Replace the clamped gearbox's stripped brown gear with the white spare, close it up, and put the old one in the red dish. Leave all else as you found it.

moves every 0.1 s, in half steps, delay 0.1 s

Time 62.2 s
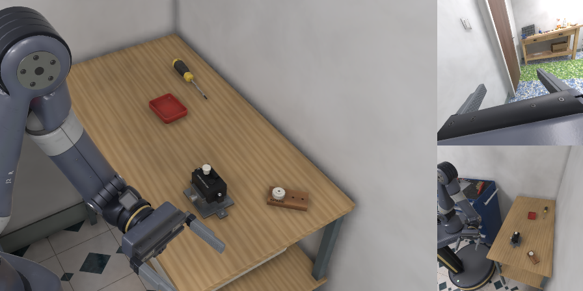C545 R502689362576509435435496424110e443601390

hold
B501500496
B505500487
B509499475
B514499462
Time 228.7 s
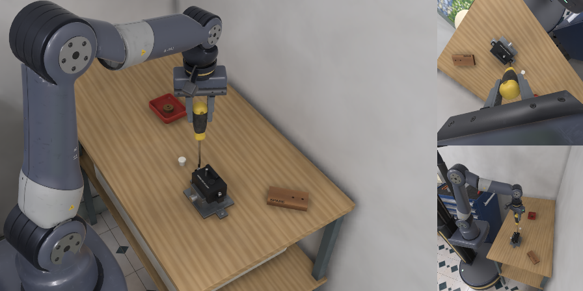C545 R501694464502600498402501482033e448606405

R500498497501382501500
R500498497501384499500
R499498499501382499500
R499498499500384500500
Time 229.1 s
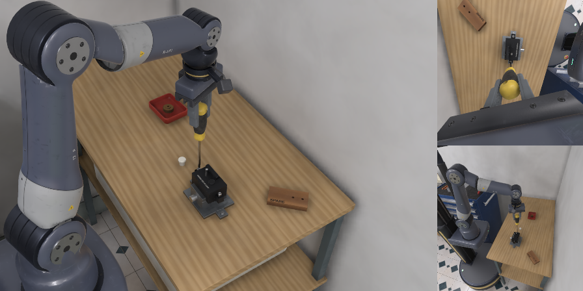C545 R501695463502600500450501413033e447606404

R500500497500390500500
R500508497501430501500
R500512497501484501500
R500510500500544500500
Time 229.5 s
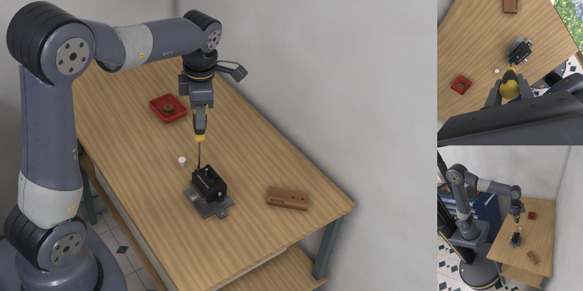C545 R501696463501600501511501401033e447606404

R500506500500592500500
R500506500500612500500
R500506500500618500500
R500506500500620500500
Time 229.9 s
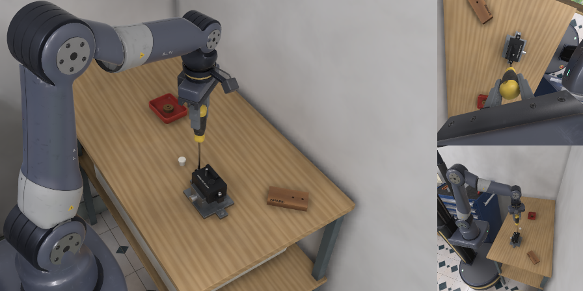C545 R501696463502600500449501414033e447606404

R500506500500620500500
R501506501500618500500
R503506500499620501500
R503506500500618500500
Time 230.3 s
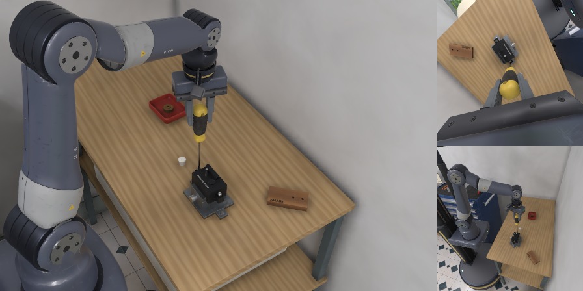C545 R501696463502600498401501484033e448606405

R501506499500620500500
R501506499500620500500
R501506499500620500500
R501506499500620500500
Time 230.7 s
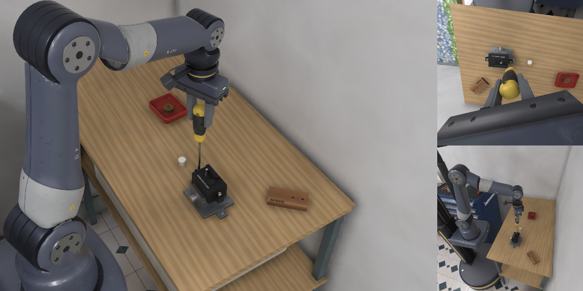C545 R501696463500600498425501566033e449606406

R501506499500618500500
R500506497500620500500
R499506499500618500500
R499506499500618500500
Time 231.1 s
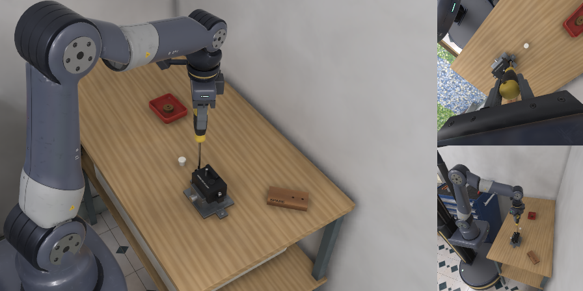C545 R501696463498600499502501600033e449606406

R500506500500620500500
R501506499500618500500
R500506497500620500500
R499506499500618500500
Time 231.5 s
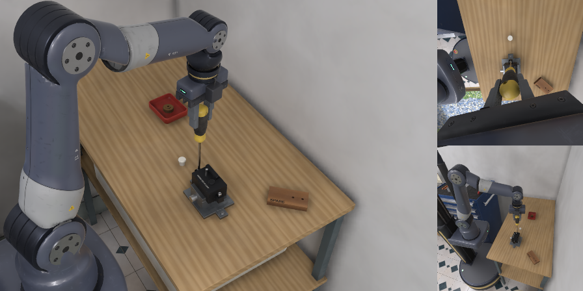C545 R501696463498600500578502563033e449606405

R499506499500612500500
R500506500500570500500
R500506500500528500500
hold
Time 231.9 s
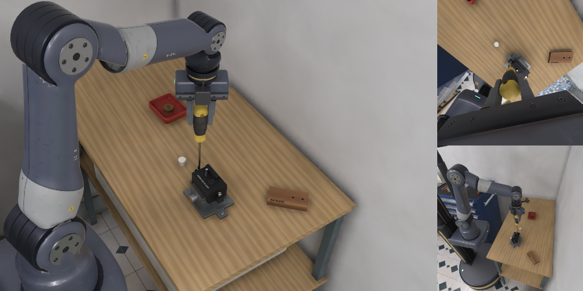C545 R501696463499600501600501505033e448606405

hold
R500498497
R500490497501494501500
R501490499501454501500
R500494500501408499500
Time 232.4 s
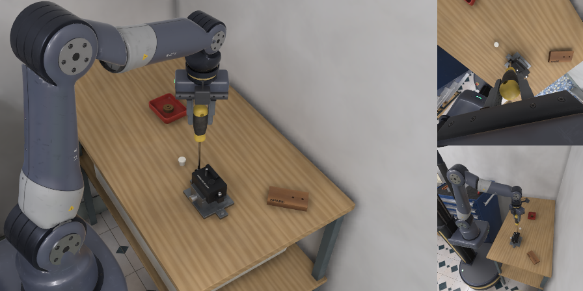C545 R501695463498600502600502506033e448606404

R500498500501386499500
R500498500500386500500
R501500499500386500500
R501500499500382500500
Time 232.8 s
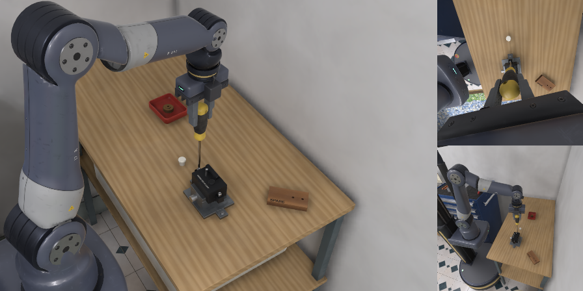C545 R501694463498600500569501573033e449606405

R500498500501382501500
R500498500501382501500
R499498499501384499500
R499498499501384499500
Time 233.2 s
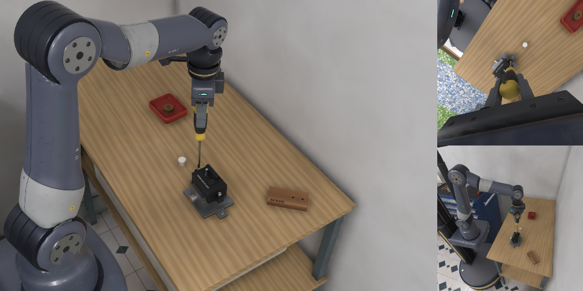C545 R501695463498600498477501597033e449606405

R499498499500382500500
R500500500500384500500
R499500499501382501500
R500498497501384501500
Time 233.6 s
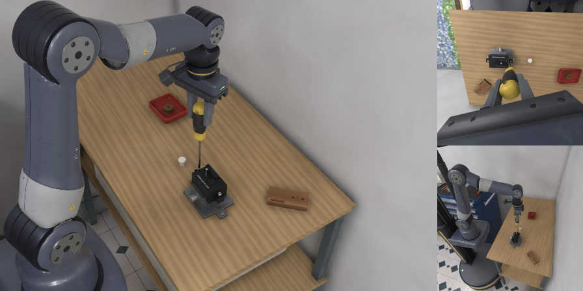C545 R501695464500600498416502554033e448606405

R500498497501384499500
R499500499501382499500
R497500497500384500500
R500498497500382500500
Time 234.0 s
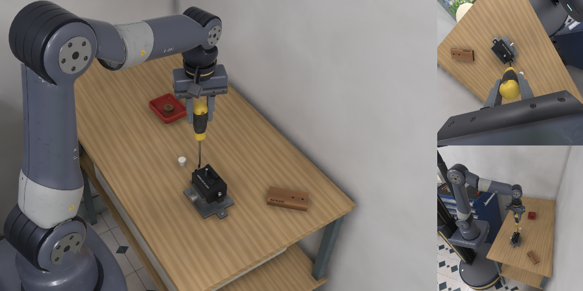C545 R501695463502600499404502471033e448606405

R500498497501382501500
R500498497503384500500
R500498497501386499500
R500500497501390499500
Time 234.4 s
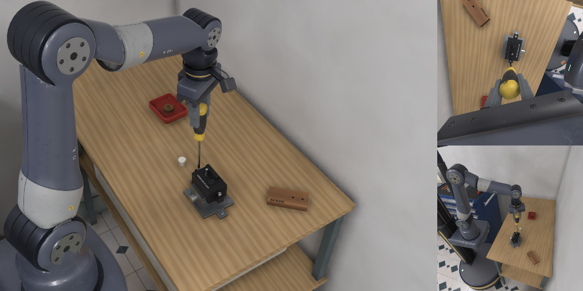C545 R501695463502600501461501408033e447606404

R499508499500432500500
R500512500500484500500
R500510500500544500500
R500506500500592500500
